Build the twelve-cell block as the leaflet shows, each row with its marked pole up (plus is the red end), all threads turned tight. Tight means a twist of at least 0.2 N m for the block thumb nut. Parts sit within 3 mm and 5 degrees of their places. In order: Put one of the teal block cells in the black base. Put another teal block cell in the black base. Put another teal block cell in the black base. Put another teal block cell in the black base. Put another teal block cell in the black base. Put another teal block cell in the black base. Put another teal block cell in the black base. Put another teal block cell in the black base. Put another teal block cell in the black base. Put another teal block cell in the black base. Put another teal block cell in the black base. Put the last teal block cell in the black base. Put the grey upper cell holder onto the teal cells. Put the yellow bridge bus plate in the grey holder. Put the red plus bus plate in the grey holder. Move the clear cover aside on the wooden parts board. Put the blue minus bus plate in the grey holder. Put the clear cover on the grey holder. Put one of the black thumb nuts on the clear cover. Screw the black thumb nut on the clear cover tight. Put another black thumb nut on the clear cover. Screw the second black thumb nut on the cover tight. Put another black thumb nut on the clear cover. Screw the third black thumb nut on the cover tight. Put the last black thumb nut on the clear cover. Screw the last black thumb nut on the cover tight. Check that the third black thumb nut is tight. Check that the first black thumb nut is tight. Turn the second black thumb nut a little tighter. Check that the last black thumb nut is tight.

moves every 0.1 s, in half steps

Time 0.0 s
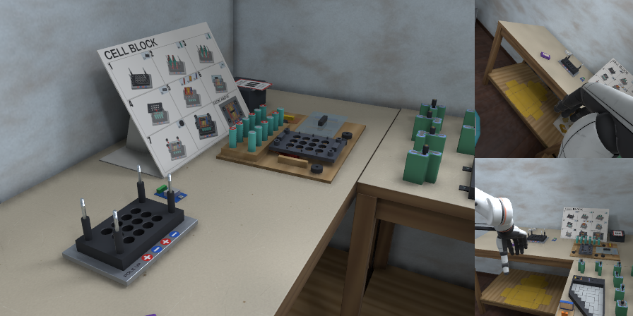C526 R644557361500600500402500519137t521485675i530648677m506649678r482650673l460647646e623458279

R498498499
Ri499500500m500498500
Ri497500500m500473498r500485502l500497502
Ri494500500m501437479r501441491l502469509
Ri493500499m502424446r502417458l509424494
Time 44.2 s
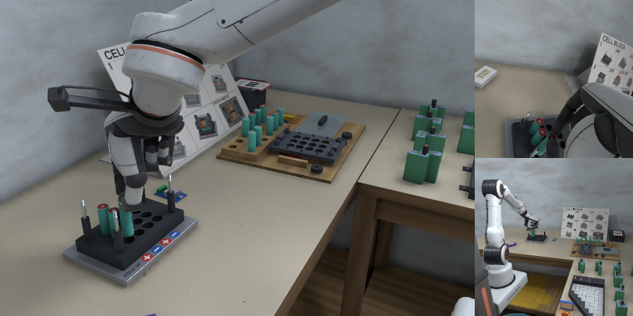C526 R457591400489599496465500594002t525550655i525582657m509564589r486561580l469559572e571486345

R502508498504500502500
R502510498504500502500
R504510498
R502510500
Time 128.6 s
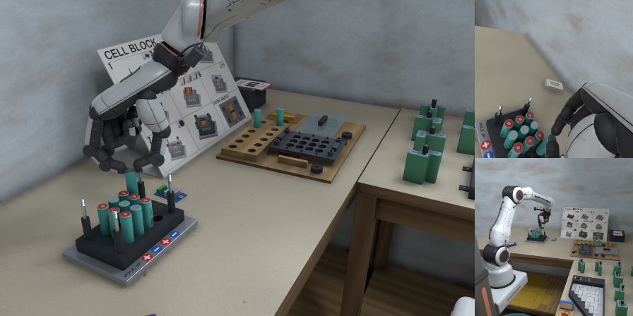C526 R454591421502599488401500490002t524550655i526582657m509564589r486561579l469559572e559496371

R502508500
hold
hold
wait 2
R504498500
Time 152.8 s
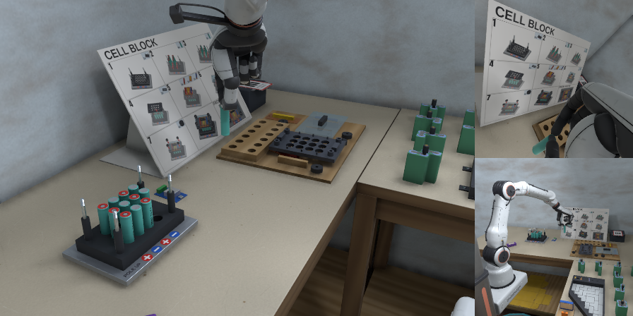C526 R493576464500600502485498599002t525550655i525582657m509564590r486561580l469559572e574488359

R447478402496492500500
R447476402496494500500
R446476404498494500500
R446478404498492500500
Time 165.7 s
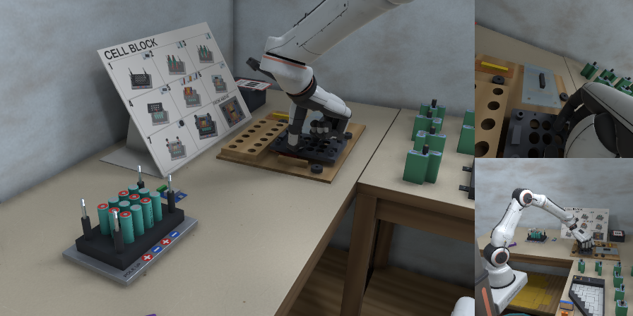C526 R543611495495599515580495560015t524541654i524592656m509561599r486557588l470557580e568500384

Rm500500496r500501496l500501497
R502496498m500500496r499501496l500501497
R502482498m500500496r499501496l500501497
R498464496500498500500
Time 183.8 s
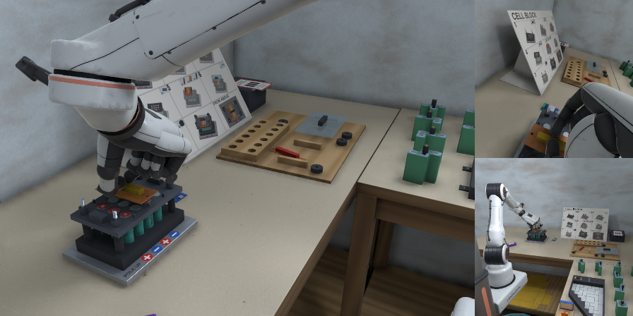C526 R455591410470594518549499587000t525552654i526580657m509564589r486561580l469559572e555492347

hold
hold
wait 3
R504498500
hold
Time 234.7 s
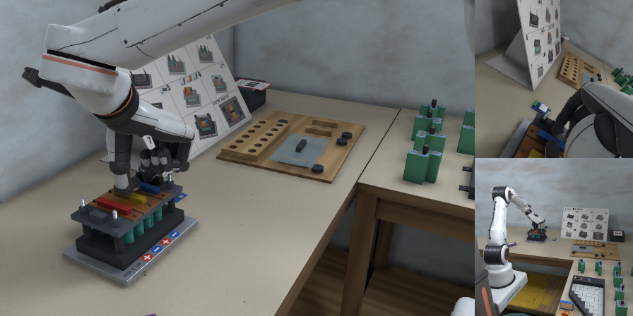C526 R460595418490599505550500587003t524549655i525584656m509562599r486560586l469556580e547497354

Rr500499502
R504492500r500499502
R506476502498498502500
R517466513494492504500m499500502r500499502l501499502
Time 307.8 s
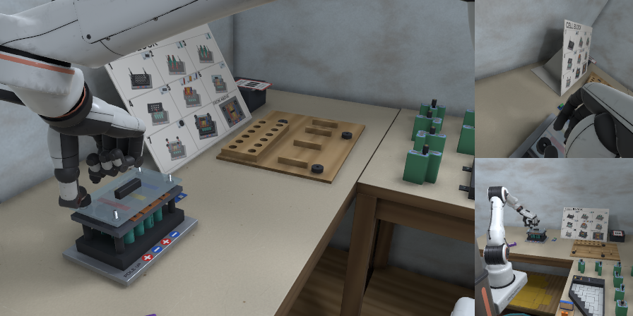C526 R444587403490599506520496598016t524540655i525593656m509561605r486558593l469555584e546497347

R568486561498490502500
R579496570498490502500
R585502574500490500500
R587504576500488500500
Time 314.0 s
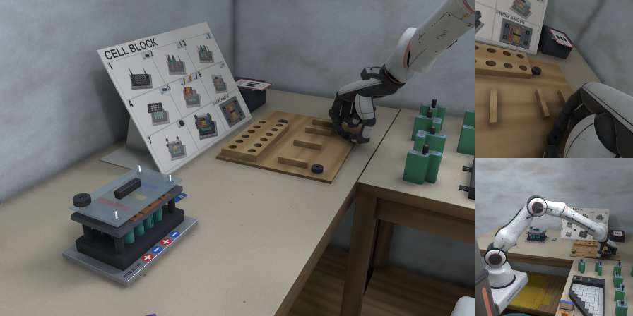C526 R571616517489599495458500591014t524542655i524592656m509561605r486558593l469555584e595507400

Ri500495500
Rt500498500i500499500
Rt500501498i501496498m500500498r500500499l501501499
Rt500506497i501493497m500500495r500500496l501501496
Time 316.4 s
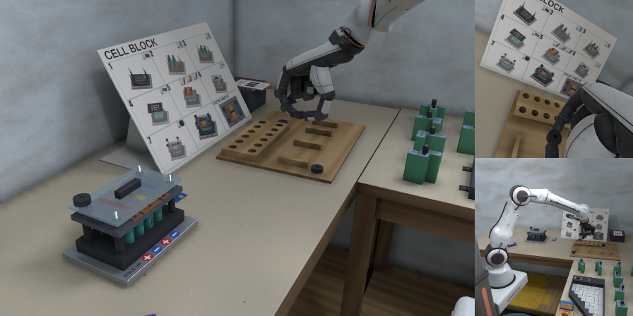C526 R534591489493599492428500569010t525545654i525588656m509564589r486561580l469560572e586493379

R416462436498474502500
R418464436498476502500
R420464436498476502500
R418464436498476502500
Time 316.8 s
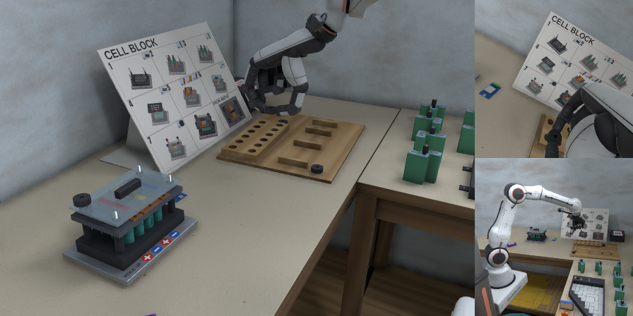C526 R516583475494599490416500554010t525545654i525588656m509564589r486561580l469560572e582491373

R418464436500476502500
R418464436500476502500
R420464436498476502500
R418462436498474502500
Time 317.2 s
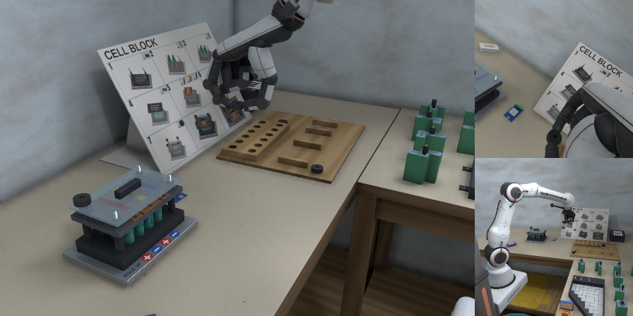C526 R498576461496599490408500538010t525545654i525588656m509564589r486561580l469560572e579490369

R418462436498474500500
R418462438498476500500
R420464438498478502500
R420466436500476502500
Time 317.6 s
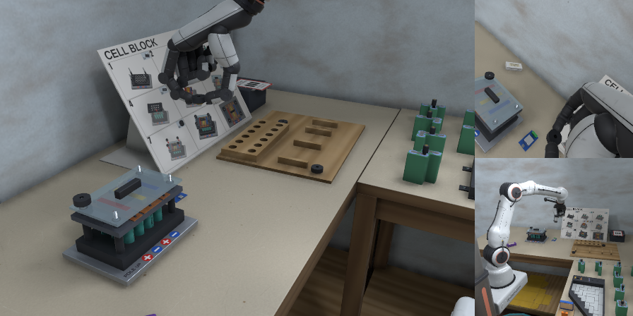C526 R483569449499599489403501522010t525545654i525588656m509564589r486561580l469560572e573491369

R418466436500476502500
R422476439498478502500
R426496443498478502500
R439526452498482502500
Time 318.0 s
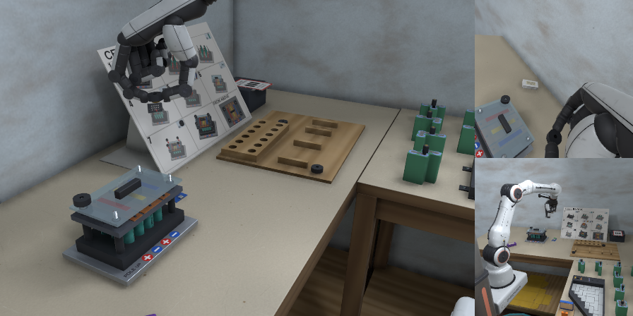C526 R463564434501599489400501502010t525545654i525588656m509564589r486561580l469560572e566493370

R454558465498486504500
R475584480500492504500
R493596491
R500588498
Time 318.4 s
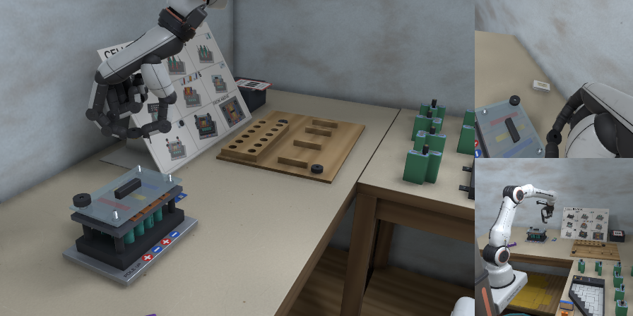C526 R456577429501599488400501495010t525545654i525588656m509564589r486561580l469560572e560496372

R504564502
R504536500
R504514500
Rt501508498i502491495
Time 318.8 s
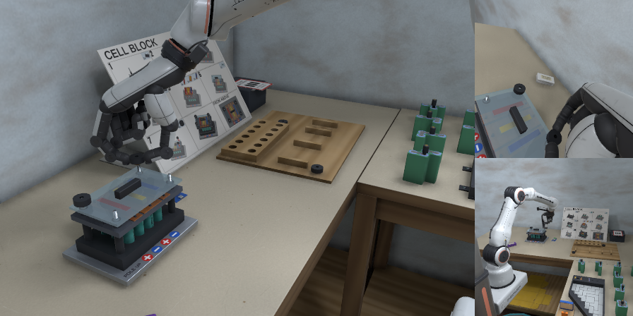C526 R456590429501599488400500495010t525545654i525588656m509564589r486561580l469560572e559497373

R502498500500500500500
hold
hold
hold
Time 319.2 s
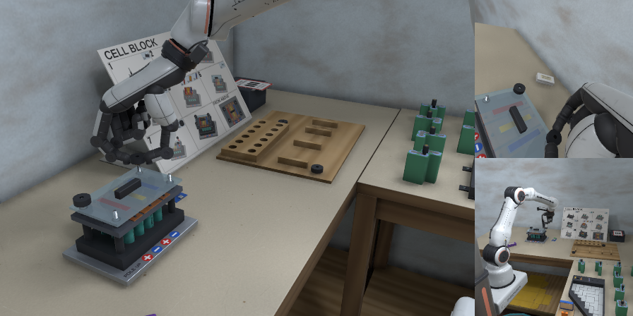C526 R456590429501599488400500495010t525544655i525587655m509564589r486561580l469560572e559497373

hold
R504498500
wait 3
R502500500
R502506500
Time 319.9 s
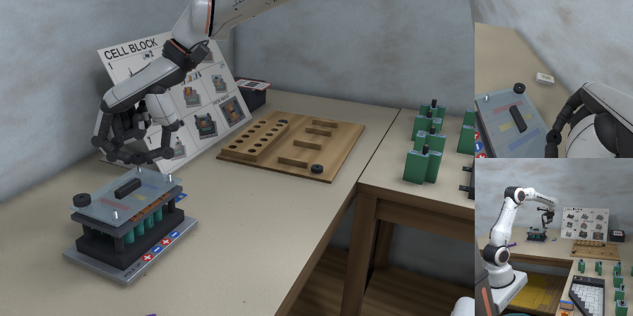C526 R456590429501599488400500495010t525544655i525587655m509564589r486561580l469560572e559497373

R502510500
R502510500
R502508500
hold
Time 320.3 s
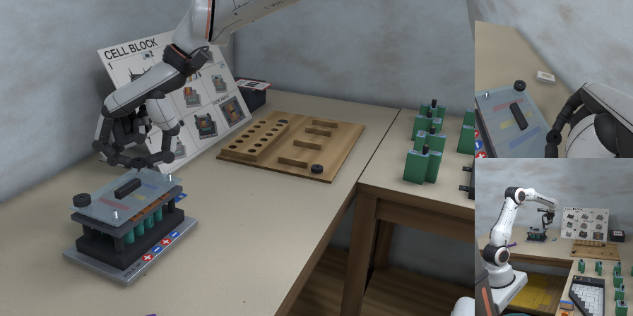C526 R456592429501599488400500495010t525544655i525587655m509564589r486561580l469560572e559498374

hold
hold
Rt501506498i501494498
Rt500502499i500498499
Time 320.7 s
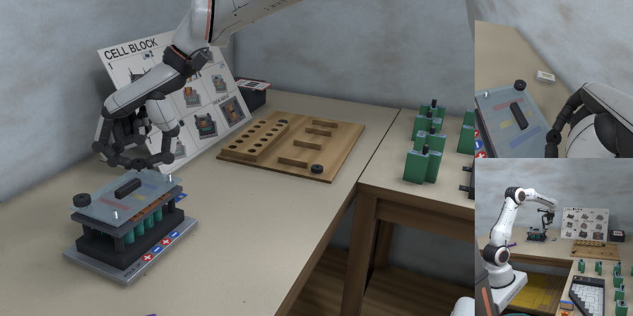C526 R456593429501599488400500495010t525545655i525587655m509564589r486561580l469560572e559498374

Rt500499500i500501500
Rt500498500
Rt500498500i500501500
Rt500497500i500501499
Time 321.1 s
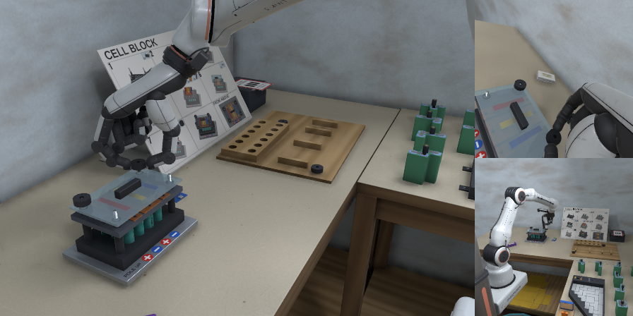C526 R456593429501599488400500495012t525543655i525589656m509564589r486561580l469560572e559498374

Ri500502499
hold
hold
Ri500501501m500499506r500497504l500499502
Rm500498510r500497509l501497507
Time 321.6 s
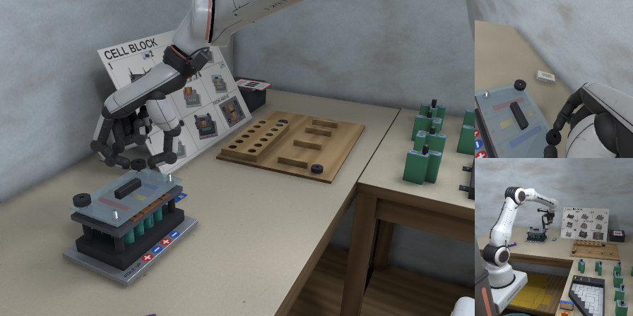C526 R456592429501599488400500495016t525540655i525592655m509563591r486560580l469559573e559498374

R496496498500500504500i499501501m500498511r500497509l501498505
R488496493499500508500m500500508r500499503l501498507
R482496475m500500506r500500503l501499506
R487498461t500501500r500500503
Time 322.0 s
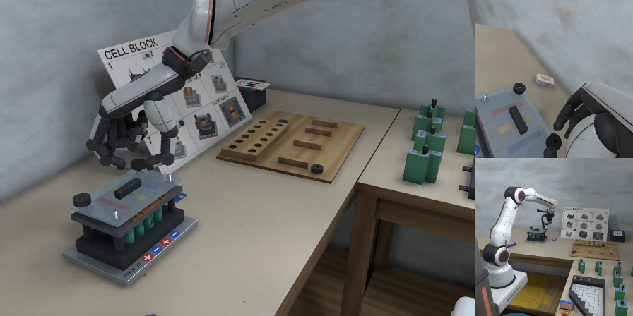C526 R455592428498599488400497495018t524538655i524593656m509562602r486557588l469556580e559497373

R524498472
R558498500t500504499r500500503
R538498525t500501499
R501500540l500500501
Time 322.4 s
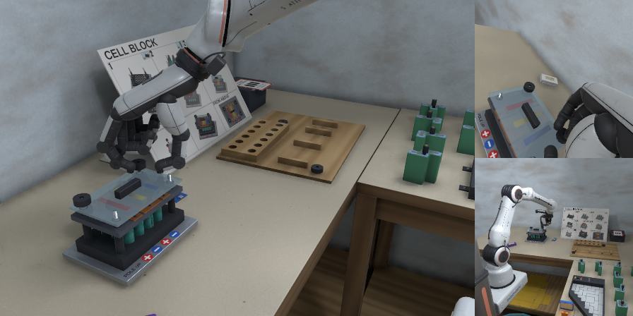C526 R460592425497599488400496496016t524541655i524594657m509561605r486557592l470556584e563495370

R500500552
R510500551
R478500531i501495499
R446498504i501495499
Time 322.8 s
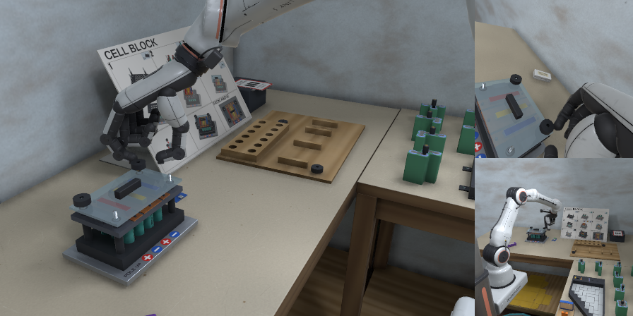C526 R457592434497599487400497495016t524541654i524593657m509562605r486557593l470556585e559499377

R467500478i500499500
R505498458
R506496446t501500501i500501500
R494498447i500501500
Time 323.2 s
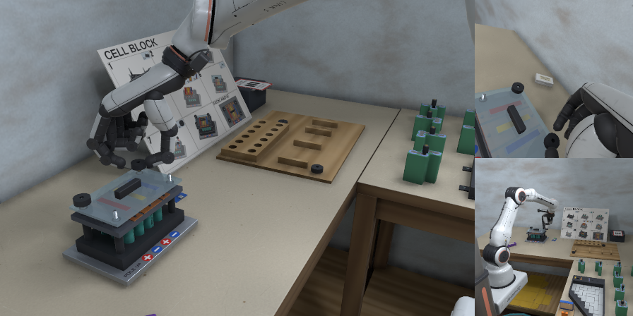C526 R454592429497599488400497495017t522538654i524592657m509562605r486557593l470556585e559498373

R524500470t503504500
R558498500t502504499
R538498525t501501500
R501498538t499500500
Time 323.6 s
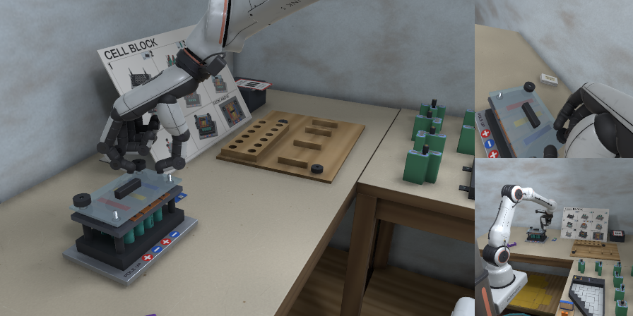C526 R460592425497599488400496495017t525541655i525595657m509562605r486557593l470556585e563495371

R501500550
R509500551i499496499
R478500533i500494498
R446498504i500495498
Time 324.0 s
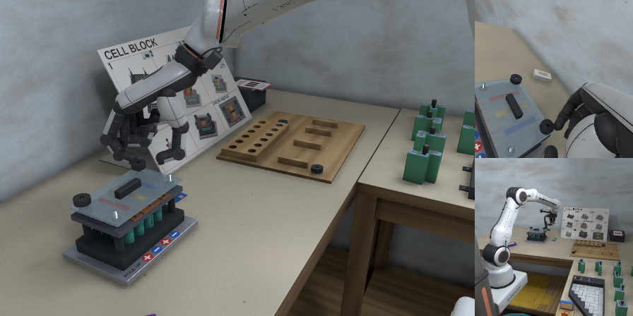C526 R457592434497599487400497495016t524540655i524593657m509562605r486557593l470556585e559499377

R467500478i500499500
R505498458i500501500
R504494446
R494498445t503501500
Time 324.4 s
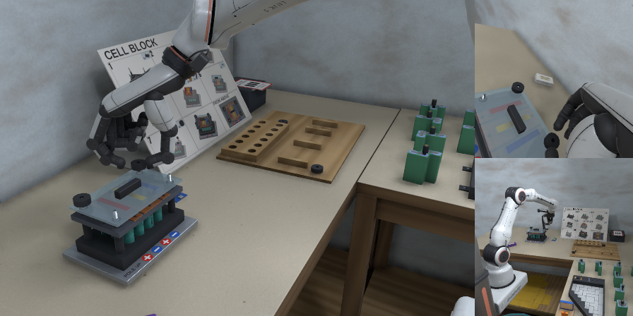C526 R454592429498599488400497495017t521539655i524593656m509562605r486557593l470556585e559498373

R524500470t504504499
R558500500
R536498525t500501499
R499498538
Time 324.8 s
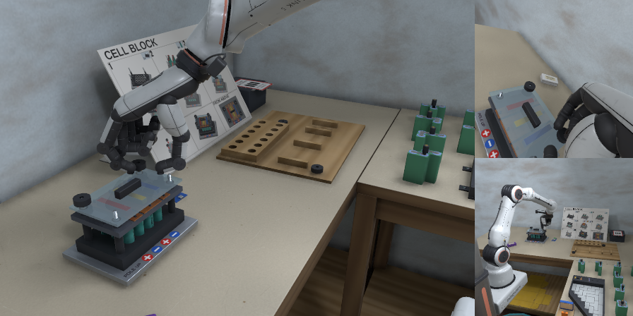C526 R460592425497599488400496495017t525541655i525595657m509562605r486557593l470556585e563495371

R500500552t499500500
R510498551i500496499
R478498531i500494499
R444498504i500495499
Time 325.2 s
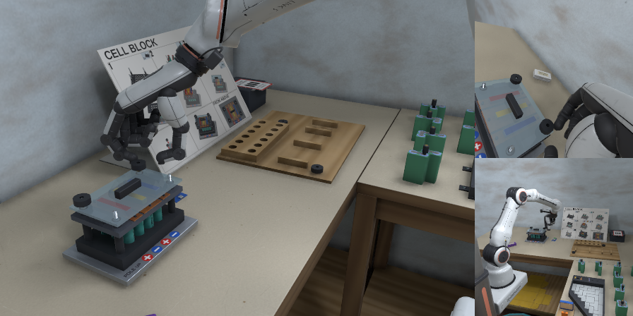C526 R458592434497599487400497495016t524540655i524593656m509562605r486557593l470556585e559499377

R466500476i500499500
R505498456i500501500
R506494446
R494498447t503501500
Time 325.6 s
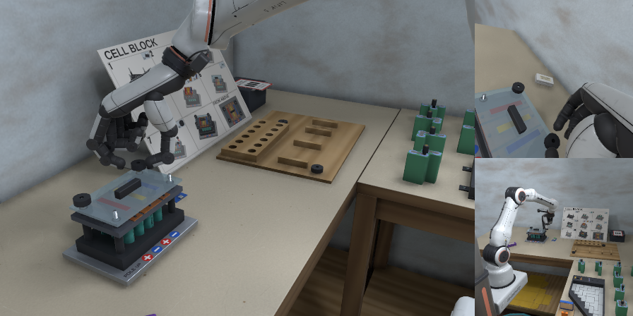C526 R454592428497599488400497495019t521537655i524593656m509562605r486557593l470556585e559498373

R524500472t504504499
R558498500t503504499
R538496525t501501500
R499498538t499500500
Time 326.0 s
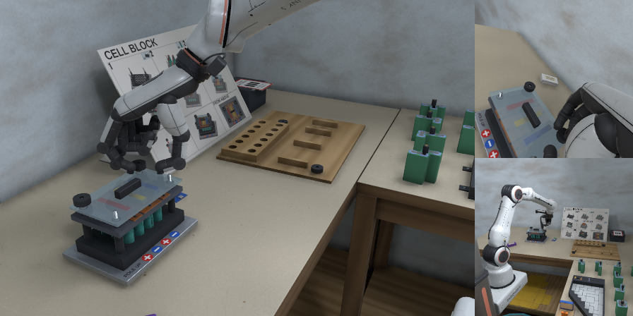C526 R460592425497599488400496496017t526541654i524595657m509562605r486557593l470556585e563495371

R500500552
R509500549i500496499
R476500530i500494498
R444498504i500495498
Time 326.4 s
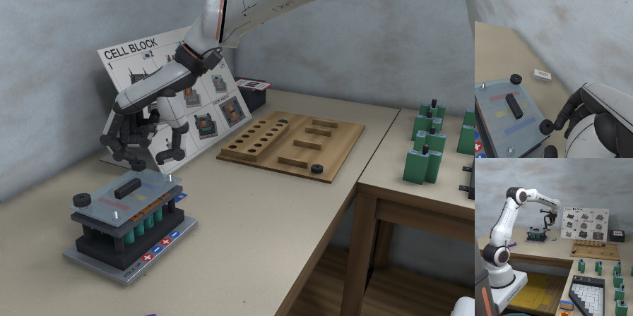C526 R459593434497599488400497495016t524540655i524594657m509562605r486557593l470556585e559499377

R468498476i500499500
R507498456i500501500
R506496446
R494498447t503501500
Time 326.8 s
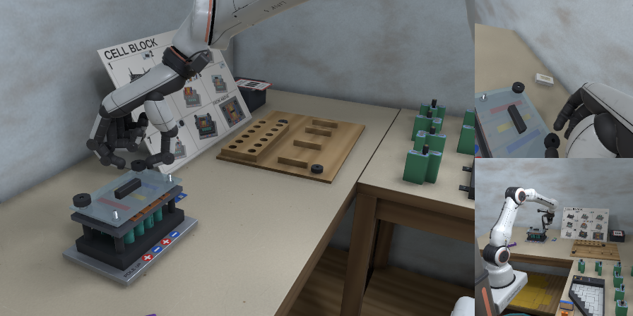C526 R455592429497599488400497495017t522539655i524593656m509562605r486557593l470556585e559498373

R524498472t503504499
R558498500t502504499
R538498525t500501500
R496498534
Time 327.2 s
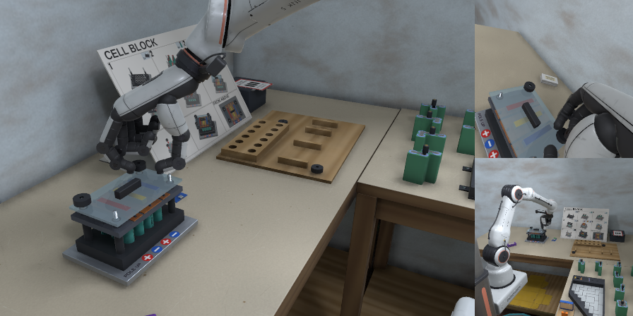C526 R460592425497599488400496495017t525541654i525595657m509562605r486557593l470556585e563495371

R478500531
R483500513i499497500
Ri500498500
R498496498
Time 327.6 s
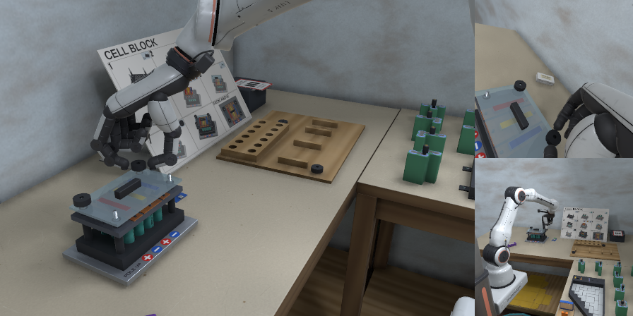C526 R456593429498599487400497495016t525541655i524593657m509562605r486557593l470556585e560498374

hold
hold
R496498498
R488498495
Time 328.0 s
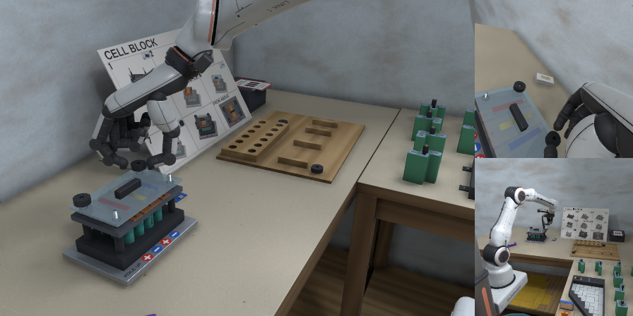C526 R456592429497599488400497496015t525541655i524593656m509562605r486557593l470556585e559498374

R480500477
R481498461
R518498469
R556498496t500506498
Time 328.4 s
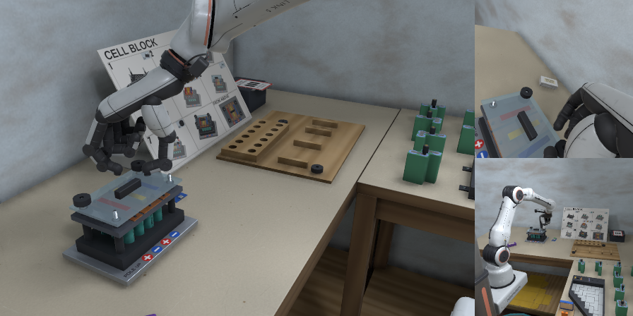C526 R456593424497599488400497495016t525540655i524593656m509562605r486557593l470556585e560496371

R543498523t500502499
R503498538
R499500550t500499500
R510500551
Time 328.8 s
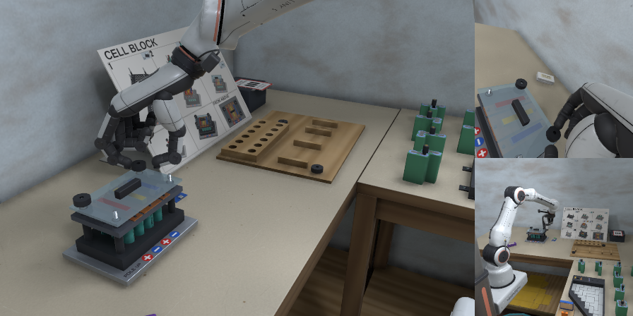C526 R458592430497599488400497495016t524541654i524596657m509562605r486557593l470556585e561497374

R482500533
R445498506i500496499
R463500479i500499500
R503498458
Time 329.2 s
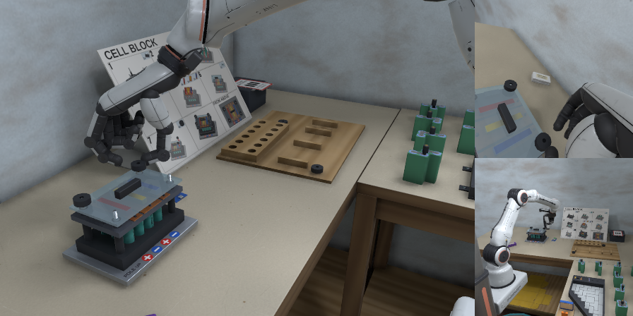C526 R453593432498599488400497495017t522539654i524592656m509562605r486557593l470556585e556501377

R508496446i500501500
R492498445t504502500
R518498467t504505500
R556498496t503507499
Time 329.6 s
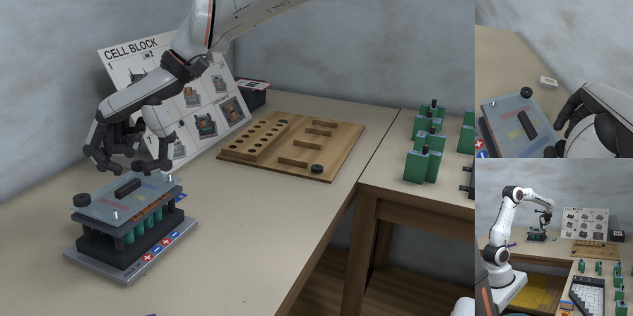C526 R456593424497599488400497495016t525540655i524593656m509562605r486557593l470556585e560496371

R543498523t500502500
R501498538t499500500
R499500550t499499500
R511500549i499497499
